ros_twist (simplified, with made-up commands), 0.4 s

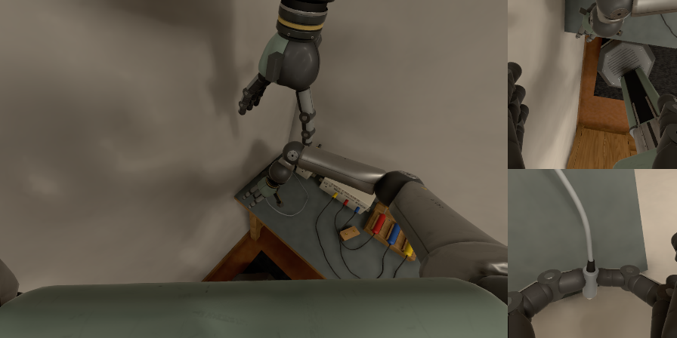R 501 -49 68, 15 21 -97, -49 86 11, 7, tips 0 -14 128, 23 80 144, 0 10 129, -23 83 143. L 422 -55 535, 6 8 -100, -65 -75 -10, 126, tips 0 76 145, 23 -74 147, 0 -74 147, -23 -74 147. Base. Camera 130 -3 752, 60 -1 -80, -2 -100 0

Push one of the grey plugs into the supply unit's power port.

right_twist: {linear: {x: -0.239, y: 0.098, z: 0.035}, angular: {x: 0.22, y: -0.04, z: -0.30}}
right_gripper: {position: 0.000}
right_thumb: {thumb_x: 0.000, thumb_y: 0.000, thumb_z: 0.000}
right_index: {index_x: 0.000, index_y: -0.003, index_z: 0.001}
right_middle: {middle_x: 0.000, middle_y: 0.000, middle_z: 0.000}
right_ring: {ring_x: 0.000, ring_y: -0.015, ring_z: 0.006}
left_twist: {linear: {x: 0.000, y: 0.001, z: 0.000}, angular: {x: 0.00, y: 0.00, z: 0.00}}
left_gripper: {position: 0.126}
left_thumb: {thumb_x: 0.000, thumb_y: 0.000, thumb_z: 0.000}
left_index: {index_x: 0.000, index_y: 0.000, index_z: 0.000}
left_middle: {middle_x: 0.000, middle_y: 0.000, middle_z: 0.000}
left_ring: {ring_x: 0.000, ring_y: 0.000, ring_z: 0.000}
cmd_vel: {linear: {x: 0.000, y: 0.000}, angular: {z: 0.000}}
